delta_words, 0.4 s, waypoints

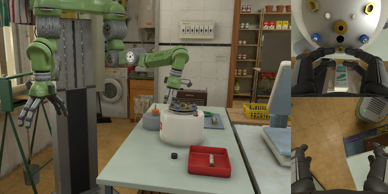R -370 296 942, -1 100 0, 49 1 87, 126, tips 19 -86 139, 18 86 140, -18 86 139, -18 -86 139. L 121 320 1299, -19 98 3, -16 0 -99, 21, tips 18 19 131, 18 -18 131, -18 -16 130, -18 16 130. Base. Camera 503, 0 21 98, 100 -1 0

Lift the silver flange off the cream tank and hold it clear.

R right 0t500500500i500500500m500500499r500500500 L right 1 up 6 open 2t500501500i500499500m500498500r500502500 B500500500
